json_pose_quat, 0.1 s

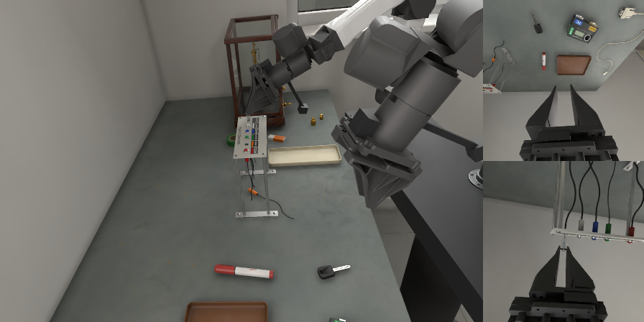R 502 -244 1011, 90 3 -43, -3 100 0, 12. L 368 230 1090, 50 0 -87, 0 100 -1, 25. Camera 554 592 1445, -1 -81 -58, -99 9 -11
{"right": {"position": [0.502, -0.244, 1.011], "rotation": [0.536, -0.012, 0.844, 0.010], "gripper": 0.012}, "left": {"position": [0.368, 0.230, 1.090], "rotation": [0.258, -0.003, 0.966, -0.003], "gripper": 0.025}}

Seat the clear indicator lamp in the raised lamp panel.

{"right": {"position": [0.503, -0.244, 1.005], "rotation": [0.532, -0.013, 0.847, 0.010], "gripper": 0.009}, "left": {"position": [0.367, 0.230, 1.090]}}
